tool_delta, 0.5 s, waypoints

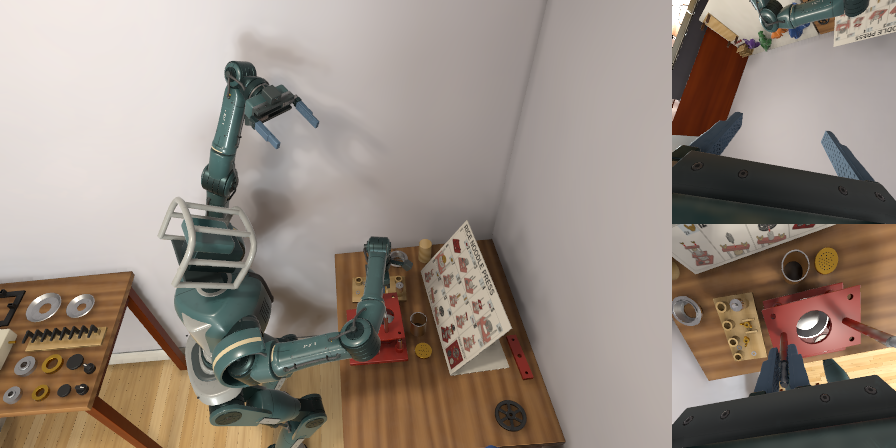R 23 1226 833, 1 100 1, 5 0 -100, 13. L -158 617 866, 63 39 -68, 70 10 70, 110. Base. Camera 2212, -8 73 67, 99 10 0

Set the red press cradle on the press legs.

R502503505498500503487 L500499500 B500500500
